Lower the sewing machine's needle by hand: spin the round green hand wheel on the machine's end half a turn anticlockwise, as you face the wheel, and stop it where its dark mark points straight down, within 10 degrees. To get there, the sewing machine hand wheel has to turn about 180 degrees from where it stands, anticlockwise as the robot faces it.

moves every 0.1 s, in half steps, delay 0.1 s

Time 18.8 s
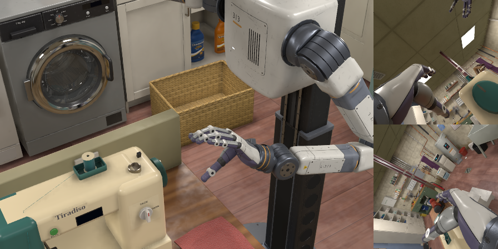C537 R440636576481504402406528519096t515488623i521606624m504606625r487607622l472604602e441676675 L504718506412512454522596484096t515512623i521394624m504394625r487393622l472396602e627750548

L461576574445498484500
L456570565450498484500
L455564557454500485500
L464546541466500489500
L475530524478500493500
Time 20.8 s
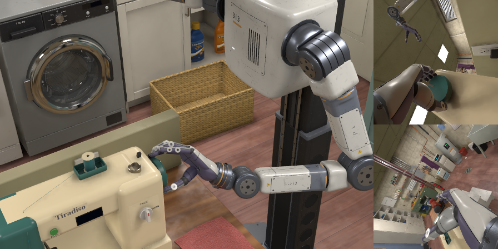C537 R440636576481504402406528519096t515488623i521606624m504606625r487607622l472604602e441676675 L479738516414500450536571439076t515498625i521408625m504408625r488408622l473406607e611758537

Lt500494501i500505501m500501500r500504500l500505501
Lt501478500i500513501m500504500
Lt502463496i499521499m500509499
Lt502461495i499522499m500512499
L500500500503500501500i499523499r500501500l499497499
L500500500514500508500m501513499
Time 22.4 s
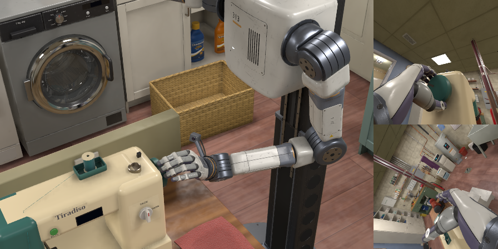C537 R439636576481504402406528519096t515488623i521606624m504606625r487607622l472604602e441676675 L479738516413500450473585546072t515496625i521409625m504409625r488414622l473416611e594761569

L501498497586500549500e472508487
L501498497586500549500e471508474
L501498497586500549500t504462494m500511499e469510462
L501498496586500549500e466510448
L501500496584500548500e465508440
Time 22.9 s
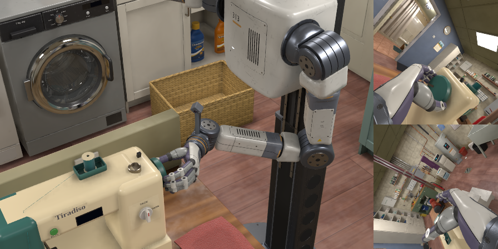C537 R439636576481504402406528519096t515488623i521606624m504606625r487607622l472604602e441676675 L479738516414500449449507586072t514496625i521409625m504410625r488414622l473416611e586763565

L501500497578500546500e468506435
L501500497572500540500e473502433
L502500495553500530500e482500445
L503500497533500520500e490500461
L501500497516500509500
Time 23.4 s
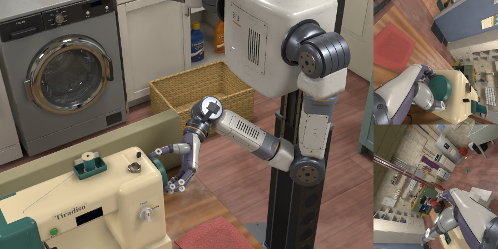C537 R439636576481504402406528519096t515488623i521606624m504606625r487607622l472604602e441676675 L479738516414501450461436566072t516496625i521409625m504410625r488414622l473416610e578764549

hold
hold
hold
Lt502463495e502498487
L500502500t501472497i500517500m501508499e499498481
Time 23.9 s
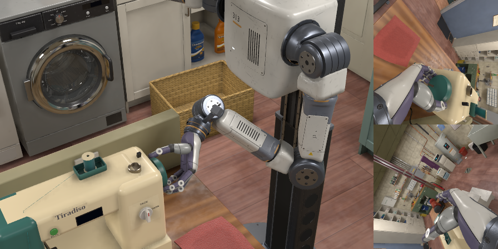C537 R439636576481504402406528519096t515488623i521606624m504606625r487607622l472604602e441676675 L479738516414501450464429561072t516496625i521409625m503410625r488414622l473415610e577764547

Lt500490500i500506500m500503500l500499500e499498485
Lt500501500i500499500m500499500r500499500
Lt500503500i499497500m500497500r500496500l500497499
Lt500504500i500495500m500495500r500494500l500495499
Lt499508500i500494501m500491500r500488500l500491497
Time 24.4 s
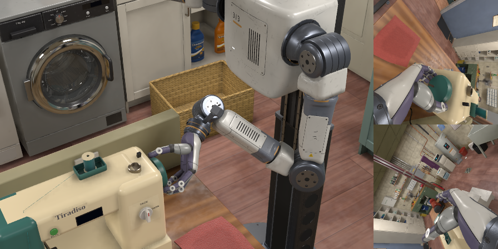C537 R440636576481504402406528519096t515488623i521606624m504606625r487607622l472604602e441676675 L479738516414501450464430561078t516500624i521406625m504407625r488412622l473414610e577764544

Li500495500m500493500r500489500l500491497
Lt500503500l499491496
L503498501t500505499i500494499m500493500r500491500l499490495
L511498507t500505499i500494499l499493496e507500485
L524500515i500495499l499493497e515498471
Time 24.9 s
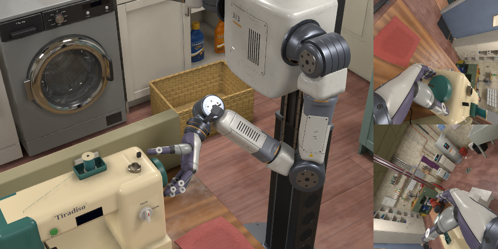C537 R440636576481504402406528519096t515488623i521606624m504606625r487607622l472604602e441676675 L480738516414501450464430561096t515510624i521397625m504396626r487395622l473401605e577764544

L543500525l499495497e532498484
L557500534e548500504
L562500537
L560498536
L546500528
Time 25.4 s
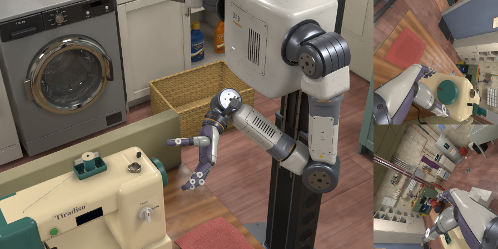C537 R440636576482504402406528519096t515488623i521606624m504606625r487607622l472604602e441676675 L493738524414501450464430561096t515512623i521394624m504394626r487393622l472396602e587764542

L530500517
L514500508
hold
hold
L500500500
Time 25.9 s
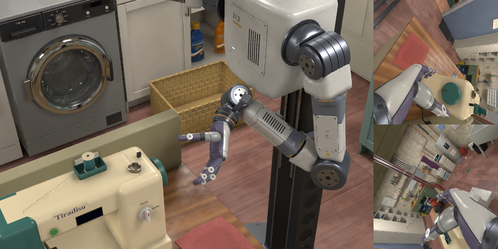C537 R440636576481504402406528519096t515488623i521606624m504606625r487607622l472604602e441676675 L498738527414501450464430561096t515512623i521394624m504394626r487393622l472396602e594763545

hold
hold
hold
hold
hold
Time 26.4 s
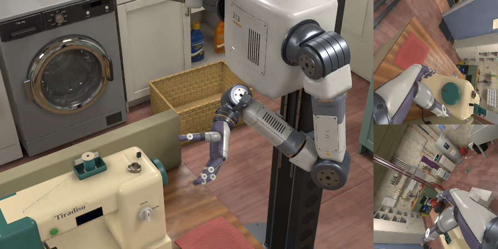C537 R440636576481504402406528519096t515488623i521606624m504606625r487607622l472604602e441676675 L498738527414501450464430561096t515512623i521394624m504394626r487393622l472396602e594763545

done
